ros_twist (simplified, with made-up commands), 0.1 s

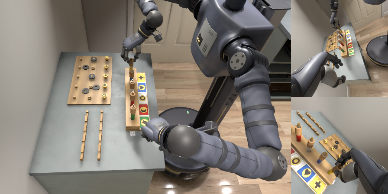R 416 -94 122, 1 4 -100, 99 12 1, 12, tips 15 33 124, 24 59 125, 6 61 125, -10 43 56, -22 42 51. L 414 390 204, 0 0 -100, -21 98 0, 31, tips 15 -24 124, 24 -70 125, 6 -70 125, -10 -40 66, -21 -39 60. Base. Camera 571 695 829, -19 -61 -77, -98 21 8

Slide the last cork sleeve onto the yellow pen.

right_twist: {linear: {x: -0.002, y: -0.001, z: -0.044}, angular: {x: 0.00, y: 0.00, z: 0.00}}
right_gripper: {position: 0.000}
right_thumb: {thumb_x: 0.000, thumb_y: 0.000, thumb_z: 0.000}
right_index: {index_x: 0.000, index_y: 0.000, index_z: 0.000}
right_middle: {middle_x: 0.000, middle_y: 0.000, middle_z: 0.000}
right_ring: {ring_x: 0.000, ring_y: 0.000, ring_z: 0.000}
right_little: {little_x: 0.000, little_y: 0.000, little_z: 0.000}
left_twist: {linear: {x: 0.000, y: 0.000, z: 0.000}, angular: {x: 0.00, y: 0.00, z: 0.00}}
left_gripper: {position: 0.030}
left_thumb: {thumb_x: 0.000, thumb_y: 0.000, thumb_z: 0.000}
left_index: {index_x: 0.000, index_y: 0.000, index_z: 0.000}
left_middle: {middle_x: 0.000, middle_y: 0.000, middle_z: 0.000}
left_ring: {ring_x: 0.000, ring_y: 0.000, ring_z: 0.000}
left_little: {little_x: 0.000, little_y: 0.000, little_z: 0.000}
cmd_vel: {linear: {x: 0.000, y: 0.000}, angular: {z: 0.00}}
